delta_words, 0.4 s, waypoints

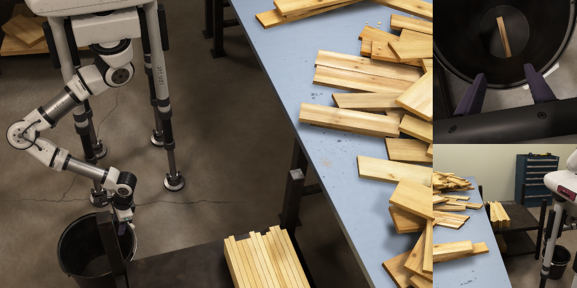R -363 1645 1061, -23 97 -10, -39 0 92, 55. Camera 1973, 0 75 66, 100 1 0

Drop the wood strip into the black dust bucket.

R right 7 up 51 away 3 tipaway 0
